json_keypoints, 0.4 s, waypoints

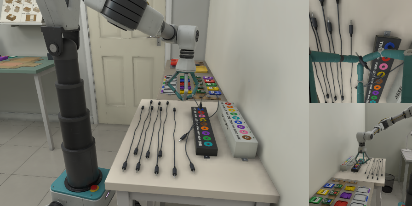R 505 75 58, -2 -9 -100, 96 -28 1, 10, tips 0 -11 166, 11 6 167, -10 5 166. Base. Camera 611 -817 426, -24 90 -38, 97 25 0
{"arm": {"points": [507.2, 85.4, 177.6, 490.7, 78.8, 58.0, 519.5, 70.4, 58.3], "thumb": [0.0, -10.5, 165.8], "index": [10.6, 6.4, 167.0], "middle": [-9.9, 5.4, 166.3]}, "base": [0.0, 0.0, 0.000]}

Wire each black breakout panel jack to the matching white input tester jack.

{"arm": {"points": [524.0, 131.1, 129.5, 487.5, 147.9, 16.1, 504.5, 138.8, 11.0], "thumb": [0.0, -4.6, 162.8], "index": [-0.9, 0.4, 160.0], "middle": [-0.4, 2.4, 161.8]}, "base": [0.0, -0.1, 0.000]}
